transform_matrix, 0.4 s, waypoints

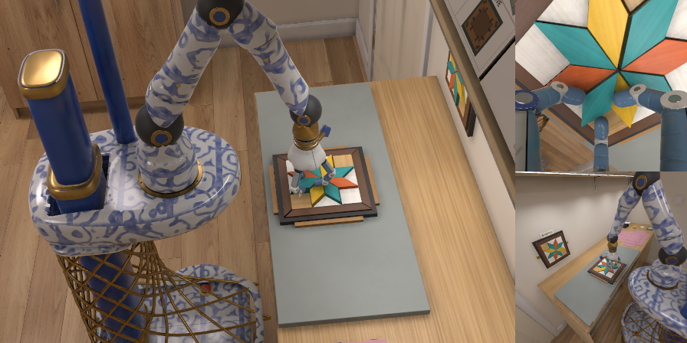R 395 -13 850, -1 2 -100, 38 -93 -2, 35, tips 0 -29 133, 20 12 133, -21 12 132. Base. Camera 283 -1316 2230, 0 70 -71, 100 -6 -7
matrix: 0.925 0.379 -0.005 0.395 0.380 -0.925 0.015 -0.013 0.001 -0.016 -1.000 0.850; gripper: 0.035; thumb: 0.000 -0.029 0.133; index: 0.020 0.012 0.133; middle: -0.021 0.012 0.132
base: 0.000 0.000 0.000

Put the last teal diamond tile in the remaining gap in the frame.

matrix: 0.925 0.380 -0.005 0.394 0.380 -0.925 0.015 -0.013 0.001 -0.016 -1.000 0.846; gripper: 0.032; thumb: 0.000 -0.027 0.132; index: 0.020 0.011 0.132; middle: -0.020 0.011 0.132
